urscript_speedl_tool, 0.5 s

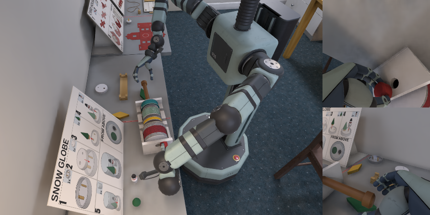R -84 763 809, 16 71 -69, -98 2 -20, 58, tips 13 4 104, 18 74 105, 3 75 105, -11 75 102. L 13 768 426, -19 -1 98, -33 -94 -8, 22, tips 13 -22 104, 20 -56 105, 5 -57 105, -8 -36 47. Base. Camera 839, 0 77 63, 100 0 0

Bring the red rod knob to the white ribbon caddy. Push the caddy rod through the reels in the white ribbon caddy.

speedl(in_tool([-0.007, 0.001, -0.003, -0.02, 0.04, -0.01]), a=5) # right
rq_move(82) # right
set_thumb([-0.001, 0.007, 0.000]) # right
set_index([0.000, -0.006, 0.000]) # right
set_middle([0.000, -0.004, 0.000]) # right
set_ring([0.002, -0.004, 0.000]) # right
speedl(in_tool([0.000, 0.000, 0.000, 0.00, 0.00, 0.00]), a=5) # left
rq_move(232) # left
set_thumb([0.000, 0.000, 0.000]) # left
set_index([0.000, 0.000, 0.000]) # left
set_middle([0.000, 0.000, 0.000]) # left
set_ring([0.000, 0.000, 0.000]) # left
set_base([0.000, 0.000, 0.000])
